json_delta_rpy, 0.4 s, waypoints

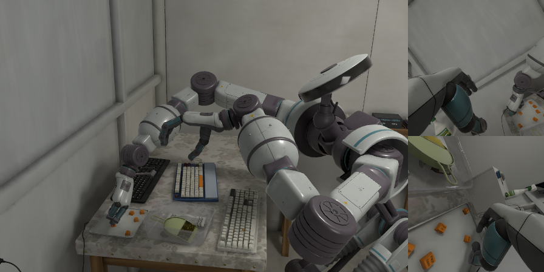R 898 -204 39, 47 -15 -87, 17 98 -8, 14, tips 24 34 134, 26 82 136, 8 55 93. L 677 -2 384, 49 -19 -85, -80 30 -52, 77, tips 21 -9 153, 30 -107 154, 6 -107 154. Base. Camera 925 1208 873, -25 -91 -34, -97 26 1

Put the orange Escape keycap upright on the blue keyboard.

{"right": {"position": {"x": -1.0, "y": -3.5, "z": -1.9}, "rotation": {"roll": 0.4, "pitch": 13.1, "yaw": -24.5}, "thumb": {"thumb_x": 0.1, "thumb_y": -0.7, "thumb_z": 0.4}, "index": {"index_x": 0.1, "index_y": -0.7, "index_z": -0.1}, "middle": {"middle_x": 0.0, "middle_y": 0.0, "middle_z": -0.3}}, "left": {"position": {"x": -0.1, "y": 0.0, "z": 0.1}, "thumb": {"thumb_x": 0.3, "thumb_y": 0.3, "thumb_z": -0.1}, "index": {"index_x": 0.0, "index_y": -0.2, "index_z": -0.3}, "middle": {"middle_x": 0.1, "middle_y": -0.2, "middle_z": -0.2}}, "base": {"forward": -0.1, "left": 0.1, "turn_left": 0.0}}
